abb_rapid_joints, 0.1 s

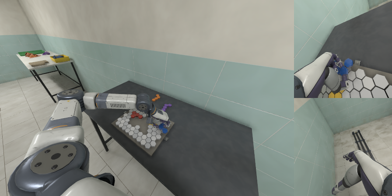R joints 52 120 -35 138 -108 84 -14, 369 -506 289, 77 -6 -64, -35 -87 -33, 96, tips 15 -12 123, 21 106 124, 4 106 125, -13 107 122, -28 104 102. L joints 69 70 -80 121 74 -48 7, 481 219 53, 1 0 -100, -71 71 0, 15, tips 17 -26 107, 18 -66 109, 6 -45 62, -10 -43 56, -22 -42 51. Torso joints 662. Base. Head 37 35. Camera 120 53 550, 65 49 -58, 60 -80 0
T_ROB_R: MoveAbsJ [51.7,119.8,-35.4,138.5,-107.9,84.2,-14.3], vmax, fine, tool0;
T_ROB_R: g_MoveTo 96.0;
T_ROB_R: Set_thumb [14.9,-12.0,123.1];
T_ROB_R: Set_index [21.1,105.6,124.2];
T_ROB_R: Set_middle [3.9,106.3,125.3];
T_ROB_R: Set_ring [-12.6,106.7,121.6];
T_ROB_R: Set_little [-28.1,104.4,102.2];
T_ROB_L: MoveAbsJ [69.3,69.6,-80.0,120.5,74.2,-48.5,7.5], vmax, fine, tool0;
T_ROB_L: g_MoveTo 14.6;
T_ROB_L: Set_thumb [17.4,-25.9,106.9];
T_ROB_L: Set_index [18.2,-66.1,108.6];
T_ROB_L: Set_middle [6.4,-44.8,62.5];
T_ROB_L: Set_ring [-10.4,-42.6,55.6];
T_ROB_L: Set_little [-22.0,-41.7,50.7];
Set_torso [661.6];
Set_base [0.0,0.0,0.0];
Set_head [37.1,35.5];

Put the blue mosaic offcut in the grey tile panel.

T_ROB_R: MoveAbsJ [51.6,119.7,-35.4,138.5,-107.9,84.3,-14.3], vmax, fine, tool0;
T_ROB_L: MoveAbsJ [67.4,79.4,-79.1,122.0,78.9,-45.8,2.3], vmax, fine, tool0;
T_ROB_L: g_MoveTo 0.0;
T_ROB_L: Set_thumb [18.0,-34.4,103.5];
T_ROB_L: Set_index [19.7,-55.1,103.7];
T_ROB_L: Set_middle [6.4,-45.0,63.2];
T_ROB_L: Set_ring [-10.1,-42.4,55.6];
T_ROB_L: Set_little [-21.5,-41.7,50.6];
Set_base [0.0,-0.2,0.0];
